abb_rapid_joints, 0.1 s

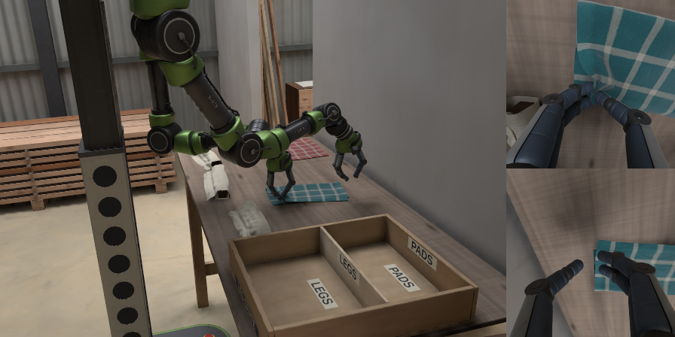R joints -22 25 76 -22 -61 -149, 668 -23 93, 9 -1 -100, -99 9 -9, 21, tips 0 -19 145, 12 18 146, -12 19 146. L joints -33 -7 109 -21 -68 -146, 432 33 36, 0 0 -100, 100 -4 0, 0, tips 0 13 145, 12 -5 148, -12 -3 146. Torso joints 711. Base. Camera -13 -1382 685, 23 91 -35, 97 -26 -4
T_ROB_R: MoveAbsJ [-22.4,25.1,76.3,-21.6,-61.4,-149.2], vmax, fine, tool0;
T_ROB_R: g_MoveTo 20.6;
T_ROB_R: Set_thumb [0.0,-19.2,145.3];
T_ROB_R: Set_index [11.5,18.2,146.3];
T_ROB_R: Set_middle [-11.5,18.7,146.4];
T_ROB_L: MoveAbsJ [-33.5,-6.9,108.7,-21.0,-67.7,-146.4], vmax, fine, tool0;
T_ROB_L: g_MoveTo 0.1;
T_ROB_L: Set_thumb [0.0,13.5,145.3];
T_ROB_L: Set_index [11.5,-4.6,148.1];
T_ROB_L: Set_middle [-11.5,-2.9,146.0];
Set_torso [711.5];
Set_base [0.0,0.0,0.0];

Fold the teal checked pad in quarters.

T_ROB_R: g_MoveTo 20.4;
T_ROB_R: Set_thumb [0.0,-19.5,145.5];
T_ROB_R: Set_index [11.5,19.1,146.6];
T_ROB_R: Set_middle [-11.5,18.4,146.3];
T_ROB_L: MoveAbsJ [-33.8,-6.9,108.3,-21.2,-67.4,-146.0], vmax, fine, tool0;
T_ROB_L: g_MoveTo 0.0;
T_ROB_L: Set_thumb [0.0,4.2,141.9];
T_ROB_L: Set_index [11.5,5.7,142.8];
T_ROB_L: Set_middle [-11.5,2.9,143.3];
Set_base [0.0,0.2,0.0];
